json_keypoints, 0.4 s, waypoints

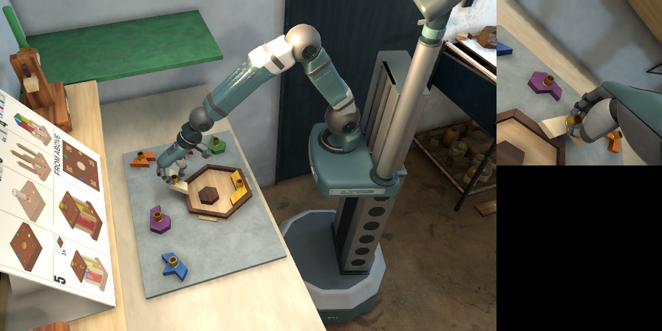R 616 167 97, 0 0 -100, 96 27 0, 15, tips 15 30 124, 24 60 125, 6 60 125. Base. Camera 377 1042 1058, 0 -69 -72, -100 1 -1
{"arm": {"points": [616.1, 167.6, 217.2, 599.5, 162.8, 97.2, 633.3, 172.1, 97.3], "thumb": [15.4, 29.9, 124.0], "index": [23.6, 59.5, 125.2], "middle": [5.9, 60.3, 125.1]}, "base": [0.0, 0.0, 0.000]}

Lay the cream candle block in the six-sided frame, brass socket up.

{"arm": {"points": [548.7, 222.3, 224.9, 538.5, 218.2, 105.0, 557.0, 226.0, 104.8], "thumb": [16.3, 42.5, 120.2], "index": [22.7, 54.5, 123.6], "middle": [5.7, 54.4, 122.5]}, "base": [0.1, 0.0, 0.000]}
